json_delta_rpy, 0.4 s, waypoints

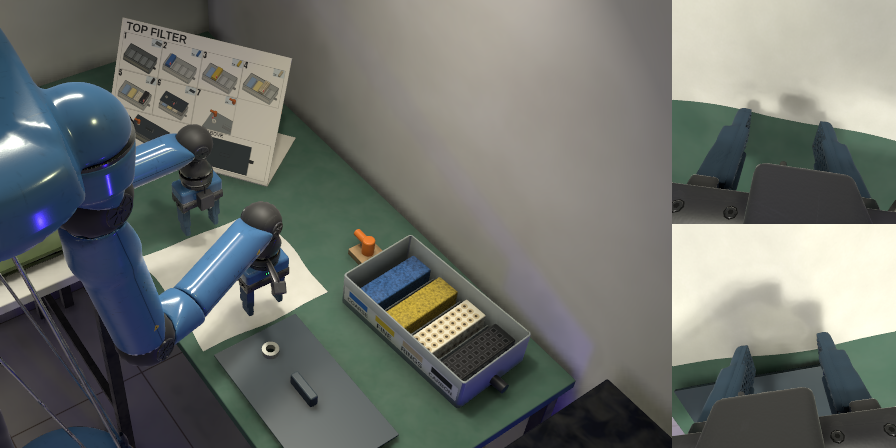R 452 -144 47, 1 0 -100, 98 -19 1, 57. L 502 110 47, 0 0 -100, -98 20 0, 57. Base. Camera -359 -1028 1461, 54 47 -70, 69 -72 5

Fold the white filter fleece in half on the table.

{"right": {"position": {"x": -0.9, "y": -7.2, "z": -34.8}, "rotation": {"roll": 0.1, "pitch": 0.5, "yaw": 0.4}}, "left": {"position": {"x": -4.6, "y": -6.6, "z": -34.7}, "rotation": {"roll": -0.2, "pitch": 0.2, "yaw": 0.8}}, "base": {"forward": 0.0, "left": 0.1, "turn_left": 0.0}}
